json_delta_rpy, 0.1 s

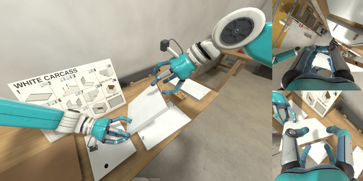R 441 -79 272, 22 53 -82, 62 -72 -30, 62, tips 0 -38 123, 38 0 123, 0 37 123, -38 0 123. L 300 43 121, -9 -95 -29, 21 27 -94, 0, tips 0 4 118, 2 0 121, 0 -6 122, -51 0 123. Base. Head 2 42. Camera 160 3 481, 74 3 -67, 3 -100 0

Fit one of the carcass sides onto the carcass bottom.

{"right": {"position": {"x": -7.0, "y": -8.4, "z": -2.7}, "rotation": {"roll": 2.8, "pitch": -0.4, "yaw": 0.0}, "grip": 0.50}}
